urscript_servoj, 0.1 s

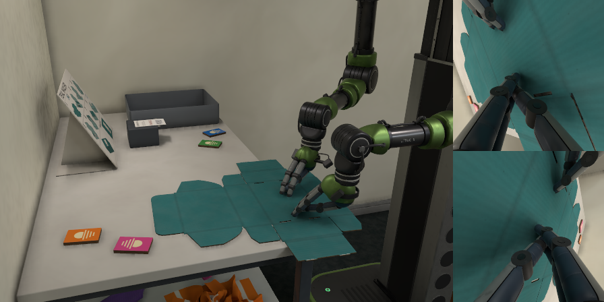R joints -36 -13 100 0 -80 2, 411 16 805, 60 41 -68, 56 38 73, 0, tips 0 25 141, 12 18 155, -12 22 156. L joints -2 -15 105 0 -89 -37, 428 154 808, 50 -41 -76, -59 48 -64, 0, tips 0 -24 141, 12 -22 157, -12 -23 158. Torso joints 694. Base. Camera 897 1011 1375, -26 -89 -38, -96 28 0
servoj([-0.6320, -0.2219, 1.7458, -0.0026, -1.4032, 0.0352]) # right
rq_move(255) # right
set_thumb([0.000, 0.025, 0.141]) # right
set_index([0.012, 0.018, 0.155]) # right
set_middle([-0.012, 0.022, 0.156]) # right
servoj([-0.0294, -0.2664, 1.8247, 0.0014, -1.5573, -0.6536]) # left
rq_move(255) # left
set_thumb([0.000, -0.024, 0.141]) # left
set_index([0.012, -0.022, 0.157]) # left
set_middle([-0.012, -0.023, 0.158]) # left
set_torso([0.694])
set_base([0.000, 0.000, 0.0000])

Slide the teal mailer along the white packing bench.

servoj([-0.7244, -0.1424, 1.6602, -0.0089, -1.4273, 0.0976]) # right
set_thumb([0.000, 0.033, 0.135]) # right
set_index([0.012, -0.012, 0.144]) # right
set_middle([-0.012, 0.014, 0.155]) # right
servoj([0.1002, -0.2630, 1.8080, -0.0195, -1.5701, -0.7506]) # left
set_thumb([0.000, -0.033, 0.135]) # left
set_index([0.012, 0.009, 0.150]) # left
set_middle([-0.012, 0.009, 0.146]) # left
set_torso([0.693])
set_base([0.000, 0.000, 0.0001])
